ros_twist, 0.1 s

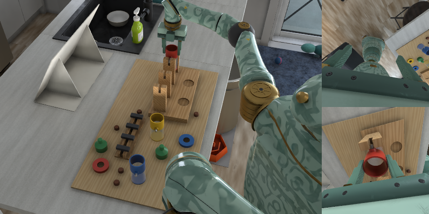R 77 -780 1085, 0 0 -100, -80 60 0, 51. L 435 49 1297, 0 0 -100, 0 -100 0, 110. Base. Camera 599 312 1983, -28 -64 -71, -92 40 0

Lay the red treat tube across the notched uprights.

right_twist: {linear: {x: -0.006, y: -0.002, z: -0.009}, angular: {x: 0.00, y: 0.00, z: 0.00}}
right_gripper: {position: 0.038}
left_twist: {linear: {x: 0.000, y: 0.000, z: 0.000}, angular: {x: 0.00, y: 0.00, z: 0.00}}
left_gripper: {position: 0.110}
cmd_vel: {linear: {x: 0.000, y: 0.000}, angular: {z: 0.00}}
